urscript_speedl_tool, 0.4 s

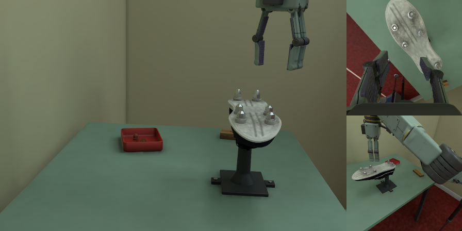R 202 99 841, 0 100 0, -77 0 63, 63. Base. Camera 399, 1 25 97, 100 -3 0

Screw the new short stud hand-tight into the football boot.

halt
